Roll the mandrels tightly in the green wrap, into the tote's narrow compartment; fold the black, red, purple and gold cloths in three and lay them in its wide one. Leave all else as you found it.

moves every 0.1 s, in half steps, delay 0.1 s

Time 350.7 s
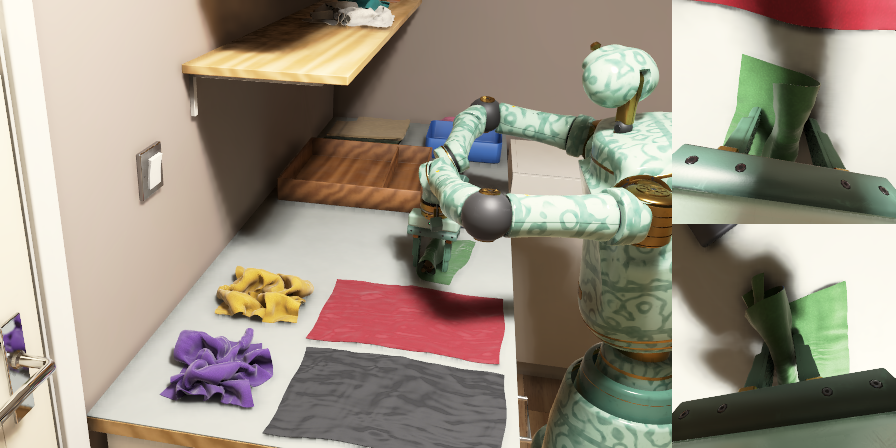C523 R573685654499600500594501466024e604619718 L561683622500600500406500534056e573622550

hold
L500482500
L500464500
L500458500
L502460500
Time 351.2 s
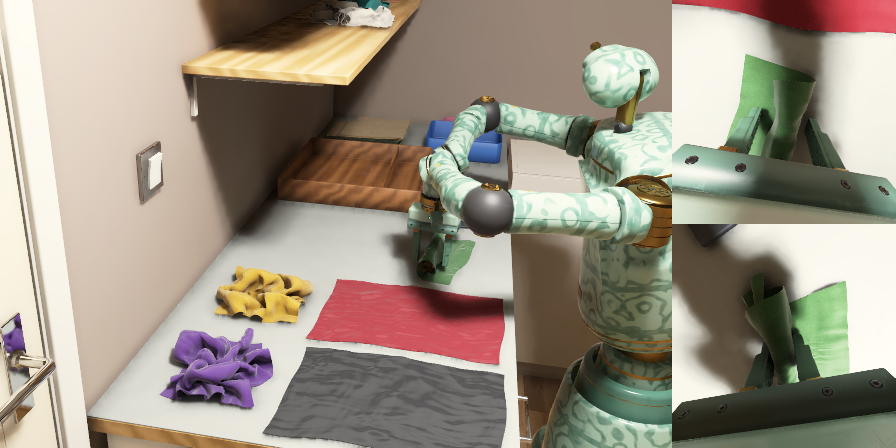C523 R573685654499600500594501466024e604619718 L561679622500600500406499534056e573620550

L500458500
L502460498500500500484
L513476496
L523494494500500500468
L528502490
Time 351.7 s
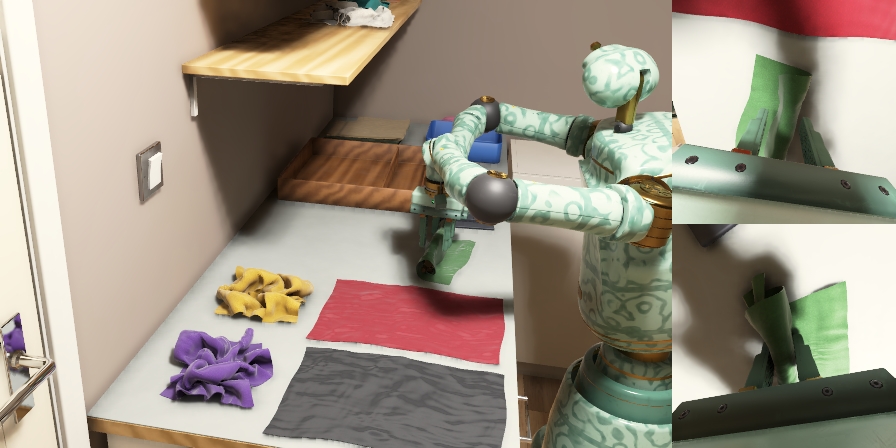C523 R573685654499600500594501466024e604619718 L563671621499600500406499534026e574613549

L528502490500500500485
L528502490
L526506492
L519516495
L513530496
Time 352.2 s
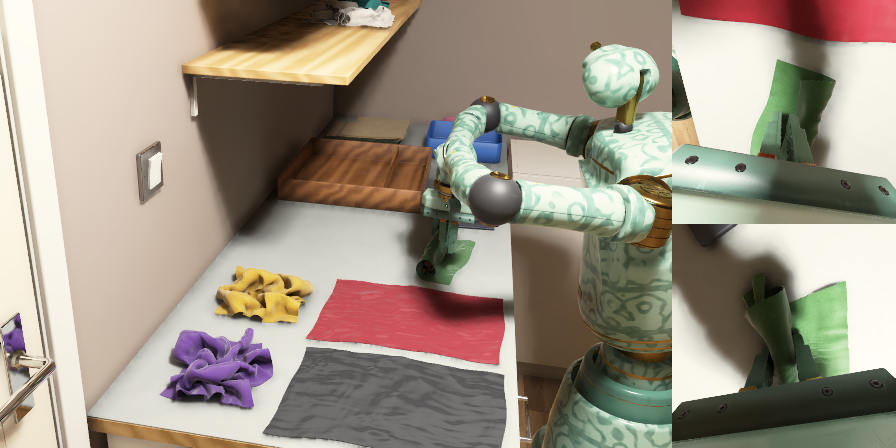C523 R573685654499600500594501466024e604619718 L569672619499600500406499534009e575613546

L509538497
L507538497
L506536499
L506534499
L506522499
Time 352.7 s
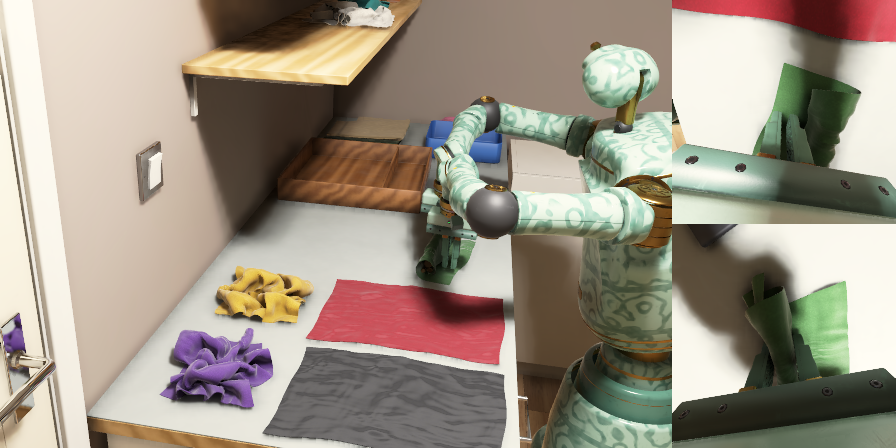C523 R573685654499600500594501466024e604619718 L571681619499600500406499534009e574619546

hold
hold
hold
hold
L500500500
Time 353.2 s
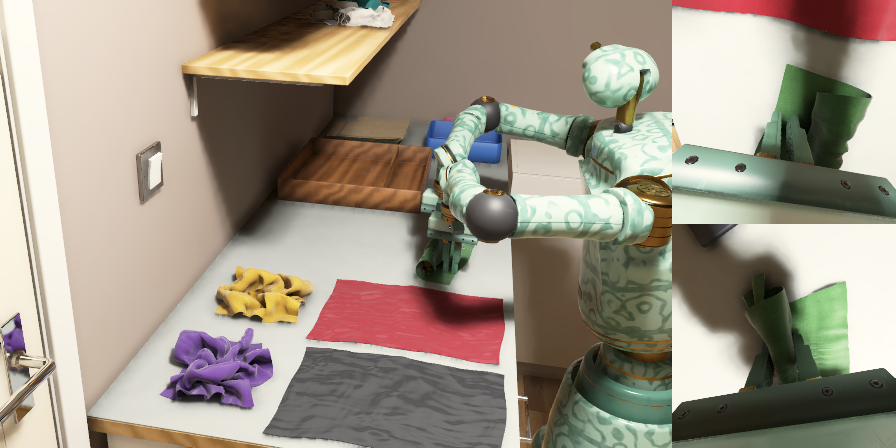C523 R573685654499600500594501466024e604619718 L572684618499600500406499534009e574621546

L500504500
hold
L502504500
L502506500498500500497
hold
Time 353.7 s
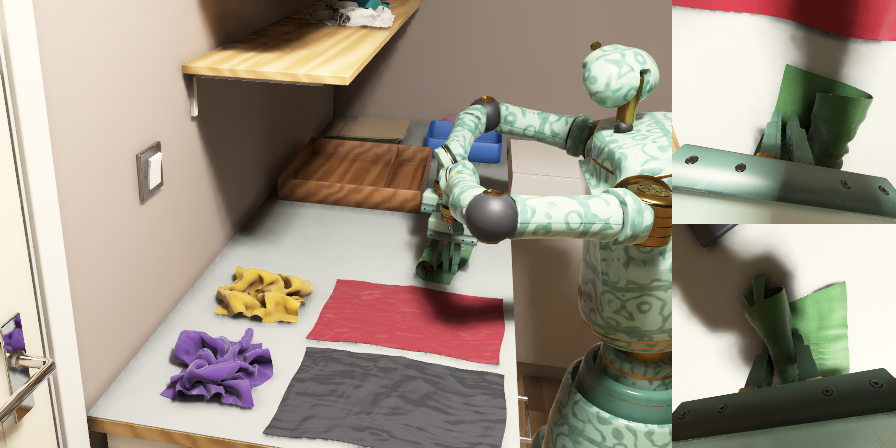C523 R573685654499600500594501466024e604619718 L572684618499600500406499534006e574621546

L498504500500500500507
hold
hold
hold
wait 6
R498500500
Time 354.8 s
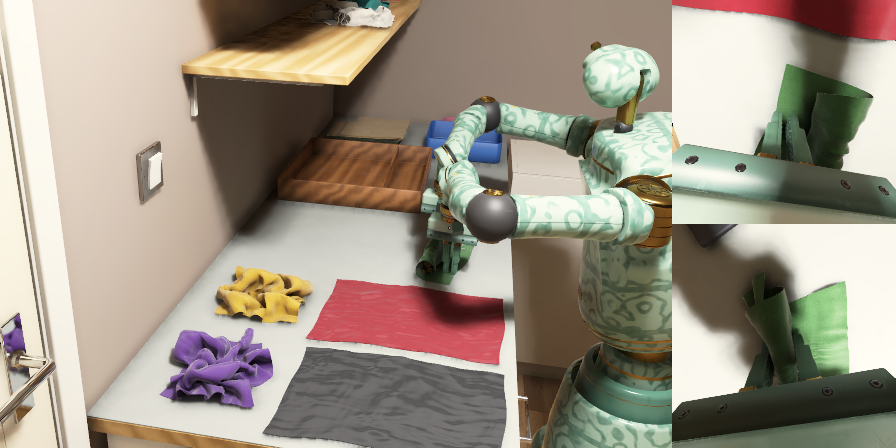C523 R573685654499600500594501466024e604619718 L572684619500600500406500534007e574621546

R496500501
R493500503
R491500503
R491500503
R491500503
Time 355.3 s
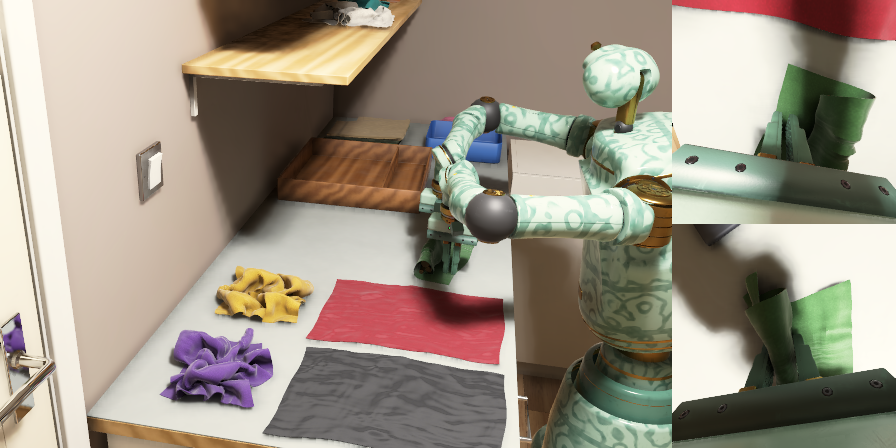C523 R572685654499600500594501466024e604619718 L572684618500600500406500534007e574621546

R491500505
R491500505
R491500505
R491500503
R491500503
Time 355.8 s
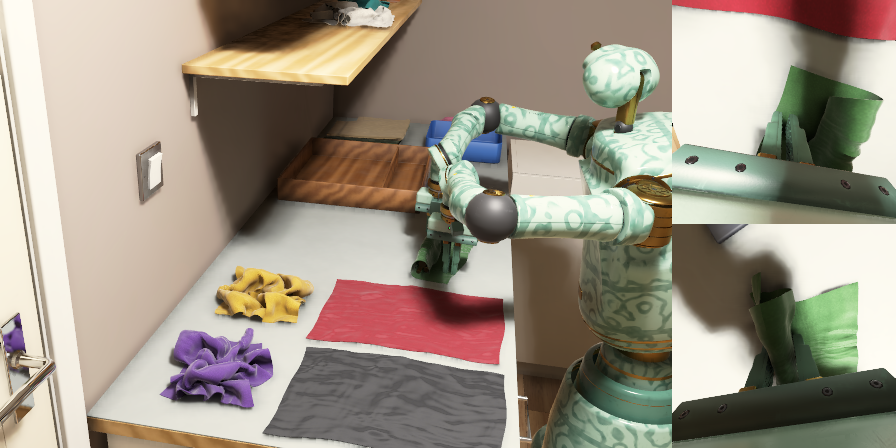C523 R569685655499600500594501466024e604619718 L572684618500600500406500534007e574621546

R493502503
R493502503
R493502503
R494502501
hold
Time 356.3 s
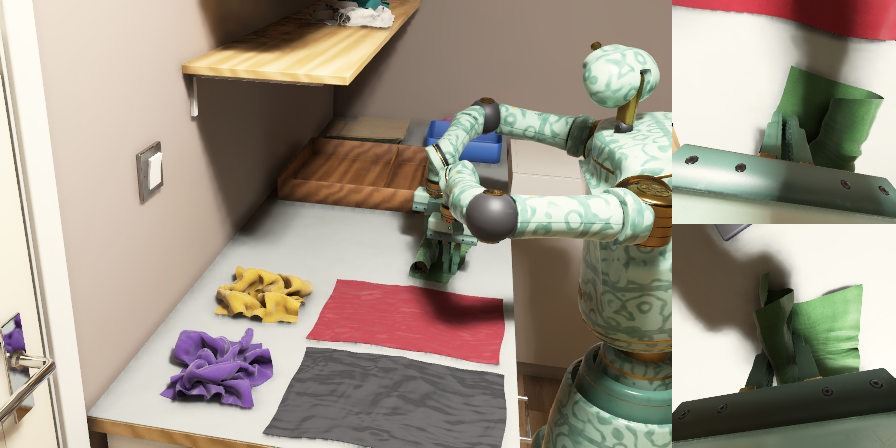C523 R568685656499600499594500466024e604620718 L572684618500600500406500534007e574621546

hold
hold
hold
hold
hold
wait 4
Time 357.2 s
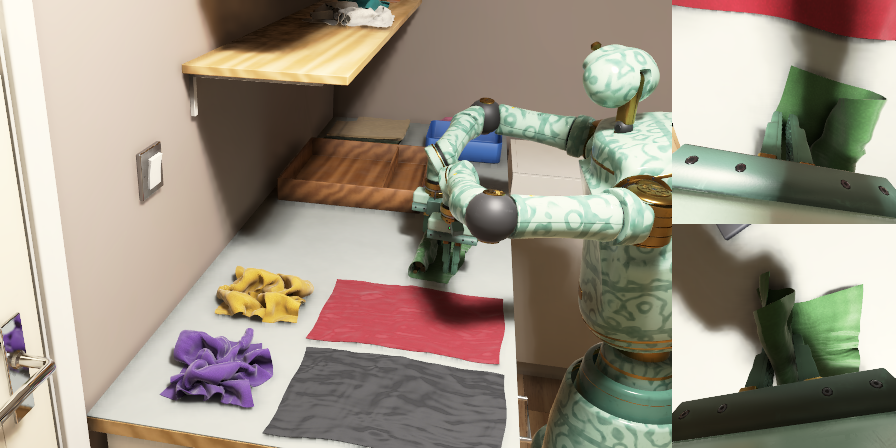C523 R568685656499600499594500466023e603620718 L572684619500600500406500534007e574621546

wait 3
R498500502
R495500503
R493500503
R491502503
R491502503
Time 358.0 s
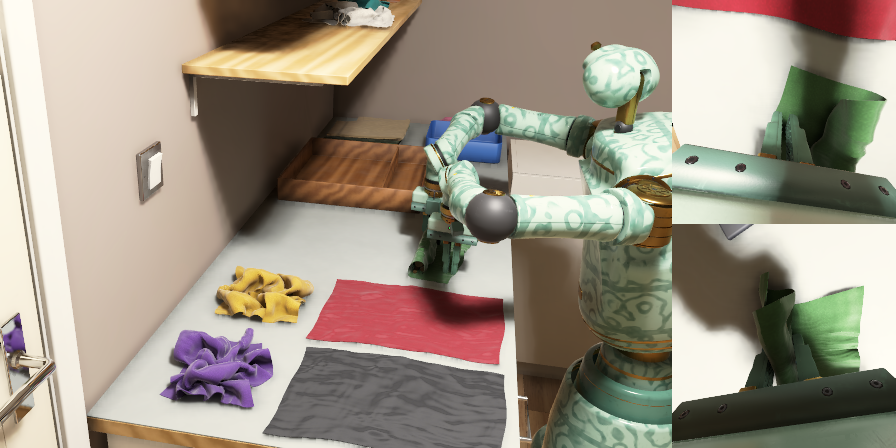C523 R567685656499600499594500466024e603620718 L572684618500600500406500534007e574621546

R491500505
R491502505
R491502505
R491502503
R493502503
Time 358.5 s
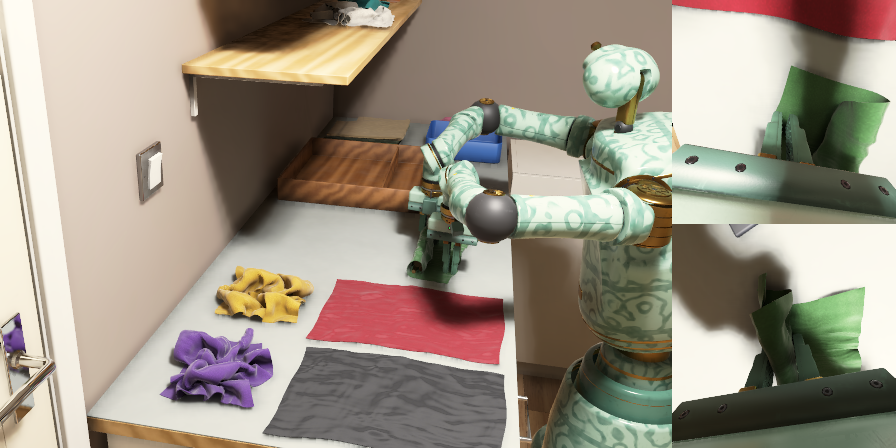C523 R565685657499600499594500466024e603620717 L572684618500600500406500534007e574621546

hold
hold
hold
R498502502
hold
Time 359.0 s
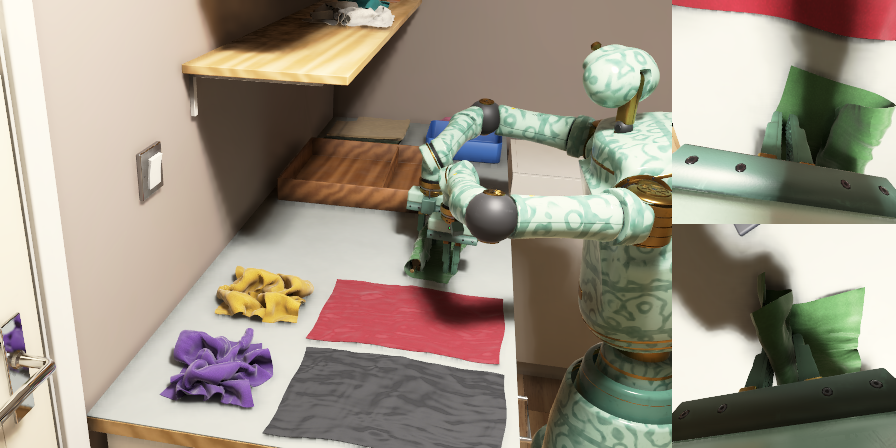C523 R565685657499600499594500466024e603620717 L572684619500600500406500534007e574621546

hold
hold
hold
hold
hold
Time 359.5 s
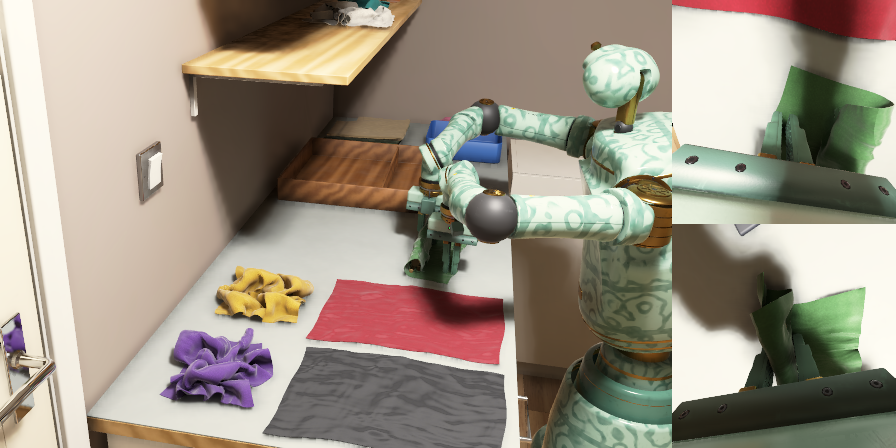C523 R564685657499600499594500466024e603620717 L572684619500600500406500534007e574621546

hold
hold
hold
hold
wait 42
L498484500500500500506
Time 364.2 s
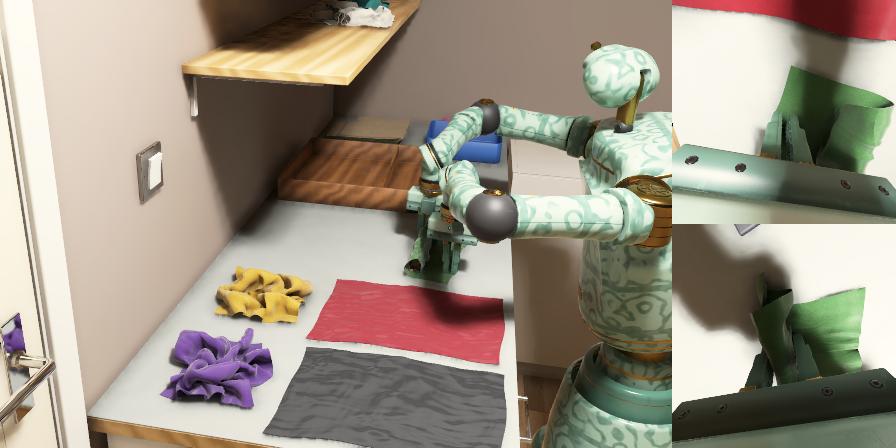C523 R564685657499600499594500466024e603620717 L572684619500600500406500534007e574621546

L496468501500500500513
L491458503
L485456506500500500515
L474460508
R500500500 L464466512500500500515
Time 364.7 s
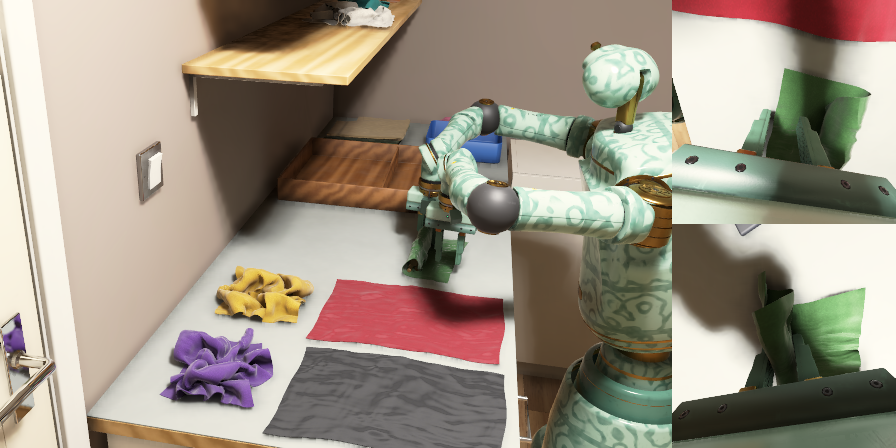C523 R564685657499600499594501466024e603620717 L570677619500600500406500534035e574616546

L455474513
L455482515500500500504
L459492514
L468500511500500502505
L472504508
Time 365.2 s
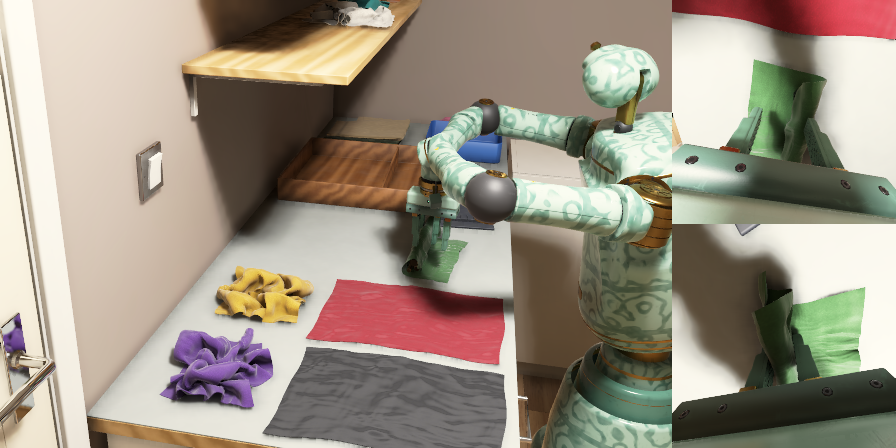C523 R564685657499600500594501466024e603620717 L559671623501600500406500534054e574614551

L477506506500500502505
L483506507
L489504504
L494502501
hold
